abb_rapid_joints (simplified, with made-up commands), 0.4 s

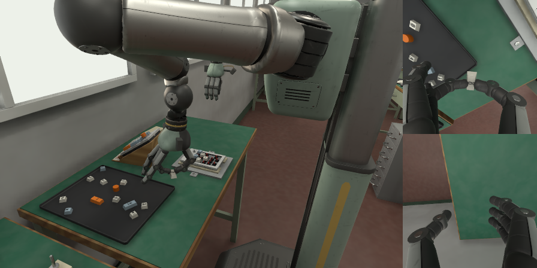R joints 125 64 -125 126 -80 10 59, 415 -333 173, -1 0 -100, 1 100 0, 72, tips 0 -45 145, 23 44 147, 0 44 147, -23 44 147. L joints 102 45 -120 139 -74 -14 -137, 353 223 71, 7 8 -99, -74 -67 -10, 9, tips 0 16 129, 23 -78 145, 0 -11 130, -23 -84 143. Torso joints 708. Base. Camera 51 759 479, 33 -85 -41, -93 -38 3
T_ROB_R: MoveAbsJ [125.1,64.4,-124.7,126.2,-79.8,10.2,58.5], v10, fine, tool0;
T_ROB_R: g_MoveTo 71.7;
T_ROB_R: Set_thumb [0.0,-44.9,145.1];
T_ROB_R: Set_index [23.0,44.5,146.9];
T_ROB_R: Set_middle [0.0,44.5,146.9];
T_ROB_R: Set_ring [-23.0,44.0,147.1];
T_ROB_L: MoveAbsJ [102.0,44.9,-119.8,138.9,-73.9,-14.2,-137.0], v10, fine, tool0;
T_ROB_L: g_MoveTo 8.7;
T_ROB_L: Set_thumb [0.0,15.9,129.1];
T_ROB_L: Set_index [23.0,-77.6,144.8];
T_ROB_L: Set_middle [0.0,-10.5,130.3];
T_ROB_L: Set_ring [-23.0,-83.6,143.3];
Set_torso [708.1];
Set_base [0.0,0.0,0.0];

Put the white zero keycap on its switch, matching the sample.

T_ROB_R: MoveAbsJ [125.2,64.5,-124.7,126.3,-79.9,10.2,58.5], v10, fine, tool0;
T_ROB_R: Set_thumb [0.0,-45.3,145.1];
T_ROB_R: Set_index [23.0,44.4,146.8];
T_ROB_R: Set_middle [0.0,44.5,146.4];
T_ROB_R: Set_ring [-23.0,44.6,147.8];
T_ROB_L: MoveAbsJ [100.9,19.5,-117.2,140.9,-71.2,-14.9,-135.8], v400, fine, tool0;
T_ROB_L: g_MoveTo 0.0;
T_ROB_L: Set_thumb [0.0,12.4,127.2];
T_ROB_L: Set_index [23.0,-77.6,144.7];
T_ROB_L: Set_middle [0.0,-5.3,127.5];
T_ROB_L: Set_ring [-23.0,-88.3,139.8];
Set_base [-0.1,0.1,0.0];
